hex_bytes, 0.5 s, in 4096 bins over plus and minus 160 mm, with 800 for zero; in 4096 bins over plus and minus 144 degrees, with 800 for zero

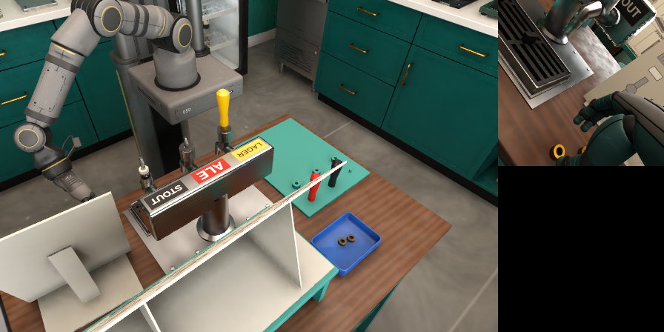R -385 689 532, 0 100 1, 76 0 -64, 43, tips 13 11 104, 20 67 106, 5 68 106. Base. Camera 747, 1 71 71, 100 -2 0

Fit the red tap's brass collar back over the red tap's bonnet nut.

7EC80895380080080076D800800800800800800800800800800800800
